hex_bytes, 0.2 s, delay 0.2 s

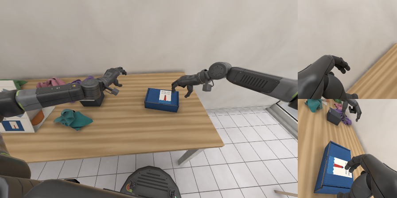R 178 413 415, -7 99 8, -85 -10 52, 60, tips 15 10 124, 23 84 125, 6 85 125, -10 40 66, -21 39 60. L -170 380 508, 22 78 59, -27 63 -73, 60, tips 15 -9 125, 24 -84 125, 6 -85 125, -10 -40 66, -22 -39 60. Base. Head 10 45. Camera 1359, -1 74 67, 100 1 0

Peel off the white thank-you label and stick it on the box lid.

6C466871E7557C49B16068008008008008008008008008008008008008008008007FC8018028008008005F3800800800800800800800800800800800800800800800800800800800800
